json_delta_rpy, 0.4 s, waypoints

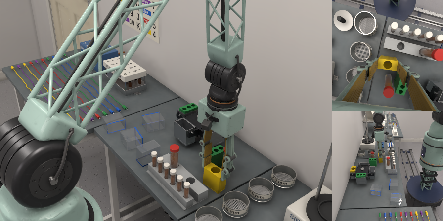R 586 67 87, 0 0 -100, -11 99 0, 68. Camera -90 -620 913, 48 69 -54, 82 -57 1

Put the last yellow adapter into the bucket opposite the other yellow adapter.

{"arm": {"position": {"x": 0.0, "y": 0.0, "z": 17.0}, "grip": 0.34}}
